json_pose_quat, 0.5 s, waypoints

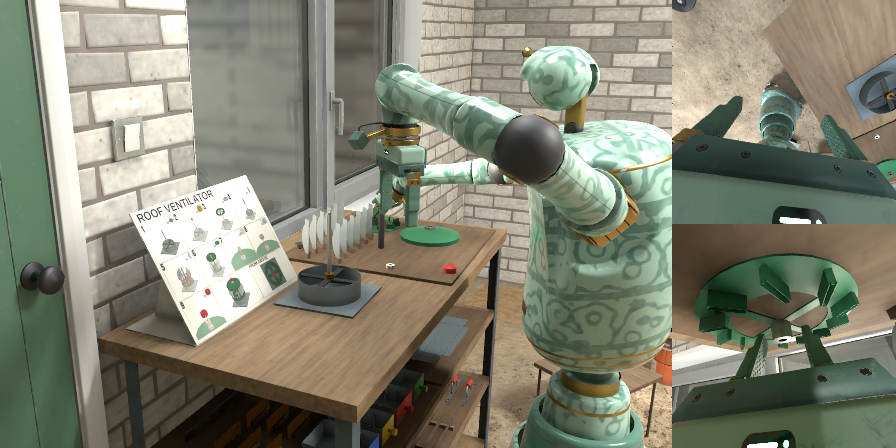R 554 -690 33, 57 -35 -75, 51 86 -2, 48. L 422 260 314, 0 0 -100, 43 -90 0, 110. Base. Camera 358 1395 621, 15 -95 -28, -99 -15 0
{"right": {"position": [0.554, -0.690, 0.033], "rotation": [0.341, 0.244, 0.903, -0.100], "gripper": 0.048}, "left": {"position": [0.422, 0.260, 0.314], "rotation": [0.000, 0.976, 0.218, 0.000], "gripper": 0.110}, "base": [0.000, 0.000, 0.000]}

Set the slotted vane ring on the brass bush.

{"right": {"position": [0.554, -0.690, 0.038], "rotation": [0.342, 0.244, 0.902, -0.100], "gripper": 0.000}}
